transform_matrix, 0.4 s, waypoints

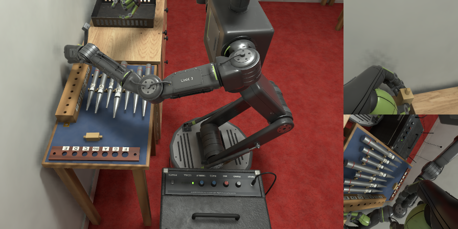R 457 -162 1109, 82 28 -51, -53 71 -47, 35, tips 15 22 124, 24 72 125, 6 72 125, -10 40 66, -21 39 59. L 652 -164 924, -10 -76 -64, -99 13 0, 19, tips 15 -30 124, 23 -64 125, 6 -63 125, -10 -43 56, -22 -42 51. Base. Camera 356 858 1717, -8 -61 -79, -99 11 1
right matrix: -0.227 -0.529 0.818 0.457 -0.652 0.707 0.275 -0.162 -0.723 -0.471 -0.505 1.109; gripper: 0.035; thumb: 0.015 0.022 0.124; index: 0.024 0.072 0.125; middle: 0.006 0.072 0.125; ring: -0.010 0.040 0.066; little: -0.021 0.039 0.059
left matrix: -0.082 -0.992 -0.099 0.652 -0.636 0.129 -0.761 -0.164 0.768 0.001 -0.641 0.924; gripper: 0.019; thumb: 0.015 -0.030 0.124; index: 0.023 -0.064 0.125; middle: 0.006 -0.063 0.125; ring: -0.010 -0.043 0.056; little: -0.022 -0.042 0.051
base: 0.000 0.000 0.000

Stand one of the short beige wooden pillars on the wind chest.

right matrix: -0.227 -0.529 0.817 0.457 -0.652 0.706 0.276 -0.162 -0.723 -0.471 -0.506 1.109; ring: -0.010 0.041 0.066
left matrix: -0.083 -0.992 -0.092 0.661 -0.632 0.124 -0.765 -0.165 0.770 -0.006 -0.638 0.911; gripper: 0.004; thumb: 0.015 -0.042 0.121; index: 0.023 -0.057 0.123; middle: 0.006 -0.057 0.123
